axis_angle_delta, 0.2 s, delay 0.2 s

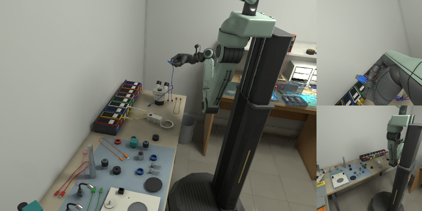R 302 -392 1148, 83 28 -48, 29 -95 -6, 0, tips 23 46 129, 25 64 131, 8 54 76, -13 51 67. Base. Camera 572 1127 1745, -11 -85 -52, -99 9 6

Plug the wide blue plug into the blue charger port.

position: -2.0 0.6 6.2; rotation: 0.07 -0.68 0.73 8.8; thumb: 0.1 0.6 -0.3; index: 0.1 -0.6 -0.3; middle: 0.0 0.0 0.0; ring: 0.0 0.0 0.1
base: 0.0 0.0 0.0
